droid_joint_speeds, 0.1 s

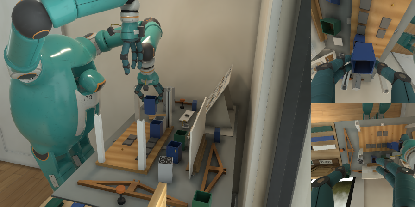R joints 120 64 -78 97 -60 100 152, 409 -161 385, 0 0 -100, 0 100 0, 61, tips 0 -40 146, 12 39 147, -12 39 147. L joints 111 33 -90 94 -74 96 -91, 397 55 194, -5 35 -94, -99 -15 0, 43, tips 0 30 145, 12 -30 146, -12 -30 146. Torso joints 487. Base. Camera 759 -970 584, -29 89 -35, 95 31 -1

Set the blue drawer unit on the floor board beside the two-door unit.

[0.00, 0.00, 0.00, 0.00, 0.00, 0.00, 0.00, 0.51, 0.000, 0.000, 0.000, 0.000, 0.000, 0.000, 0.000, 0.000, 0.000, -0.26, -0.43, -0.20, -0.31, -0.41, -0.27, -0.32, 0.78, 0.000, 0.000, 0.000, 0.000, 0.000, 0.000, 0.000, 0.000, 0.000, 0.001, 0.000, 0.000, 0.00]
